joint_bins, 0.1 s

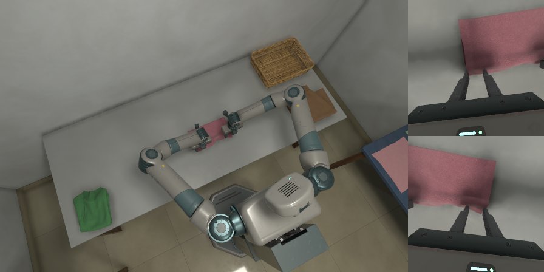R joints 88 25 -119 104 80 -61 82, 544 -105 36, 0 0 -100, 1 -100 0, 42. L joints 87 26 -118 106 78 -63 83, 537 113 36, 0 1 -100, 0 -100 -1, 42. Torso joints 775. Base. Camera 149 310 1519, 29 -16 -94, -42 -91 3

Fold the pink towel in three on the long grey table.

127 128 128 127 127 128 128 83 127 128 128 127 127 129 128 84 128 128 128 128
